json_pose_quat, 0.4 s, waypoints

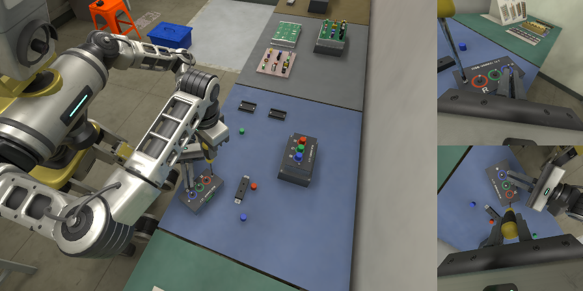R 435 2 880, 0 0 -100, -81 58 0, 24. L 375 -43 745, 33 -89 -33, -94 -35 0, 6. Base. Camera 561 -324 1382, -17 56 -81, 97 23 -4
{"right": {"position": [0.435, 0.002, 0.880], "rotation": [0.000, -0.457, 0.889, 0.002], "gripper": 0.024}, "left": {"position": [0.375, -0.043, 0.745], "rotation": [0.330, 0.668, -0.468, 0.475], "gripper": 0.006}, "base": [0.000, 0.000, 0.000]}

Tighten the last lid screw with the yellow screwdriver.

{"right": {"position": [0.435, 0.002, 0.874], "rotation": [0.000, -0.214, 0.977, 0.002], "gripper": 0.000}, "left": {"position": [0.375, -0.043, 0.741], "rotation": [0.327, 0.672, -0.469, 0.471], "gripper": 0.008}}
